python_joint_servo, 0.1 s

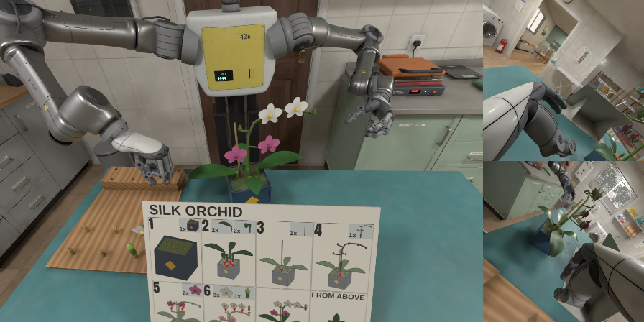R joints 95 82 -117 109 -37 28 97, 548 -237 167, 19 1 -98, 11 99 3, 9, tips 16 33 134, 16 69 135, 7 48 80, -11 43 71. L joints -44 71 12 140 55 -1 86, 423 352 200, 34 -90 -26, -93 -36 0, 61, tips 12 -12 134, 25 -90 135, 6 -89 135, -11 -44 71. Torso joints 775. Base. Camera 1025 -40 593, -78 4 -63, 8 100 -5
right.servo_j([1.660, 1.424, -2.041, 1.906, -0.639, 0.494, 1.695])
right.gripper.move(0.009)
right.move_thumb(0.016, 0.033, 0.134)
right.move_index(0.016, 0.069, 0.135)
right.move_middle(0.007, 0.048, 0.080)
right.move_ring(-0.011, 0.043, 0.071)
left.servo_j([-0.767, 1.240, 0.212, 2.450, 0.959, -0.018, 1.500])
left.gripper.move(0.061)
left.move_thumb(0.012, -0.012, 0.134)
left.move_index(0.025, -0.090, 0.135)
left.move_middle(0.006, -0.089, 0.135)
left.move_ring(-0.011, -0.044, 0.071)
torso.move(0.775)
base.move(0.000, 0.000, 0.000)

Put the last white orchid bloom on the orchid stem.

right.servo_j([1.518, 1.418, -1.995, 1.823, -0.588, 0.486, 1.560])
right.gripper.move(0.010)
right.move_thumb(0.015, 0.033, 0.134)
right.move_middle(0.007, 0.047, 0.080)
right.move_ring(-0.011, 0.044, 0.071)
left.move_thumb(0.013, -0.012, 0.134)
